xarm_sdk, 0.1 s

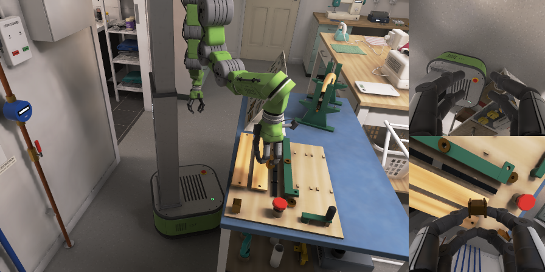R 150 -653 998, 0 -1 -100, 2 -100 1, 22, tips 19 -17 146, 18 20 146, -18 5 142, -18 -5 142. L 135 388 604, -6 -20 -98, 98 19 -10, 40, tips 18 28 147, 18 -27 147, -18 -27 147, -18 27 147. Base. Camera -221 -1307 1574, 20 80 -56, 97 -22 3
right.set_servo_cartesian([149.7, -652.7, 997.9, 179.7, 0.1, 1.3])
right.set_gripper_position(147)
right.move_thumb(18.6, -17.5, 145.8)
right.move_index(18.4, 20.3, 146.3)
right.move_middle(-18.4, 4.9, 142.0)
right.move_ring(-18.4, -5.1, 142.1)
left.set_servo_cartesian([134.6, 388.0, 604.4, -174.4, 10.5, 101.9])
left.set_gripper_position(267)
left.move_thumb(18.4, 28.2, 146.8)
left.move_index(18.4, -27.4, 146.8)
left.move_middle(-18.4, -27.4, 146.8)
left.move_ring(-18.4, 27.4, 146.8)
base.move(0.0, 0.0, 0.0)

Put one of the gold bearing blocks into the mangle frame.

right.set_servo_cartesian([200.0, -637.3, 1013.1, 180.3, -0.2, 13.8])
right.set_gripper_position(46)
right.move_thumb(18.6, 4.5, 135.8)
right.move_index(18.4, -14.7, 129.3)
right.move_middle(-18.4, -15.1, 130.0)
right.move_ring(-18.4, 16.0, 130.0)
left.set_servo_cartesian([134.4, 387.6, 604.1, -174.4, 10.5, 101.9])
left.set_gripper_position(270)
left.move_thumb(18.4, 28.6, 146.9)
left.move_index(18.4, -27.7, 146.9)
left.move_middle(-18.4, -27.7, 146.9)
left.move_ring(-18.4, 27.7, 146.9)
base.move(-0.2, -0.1, 0.0)
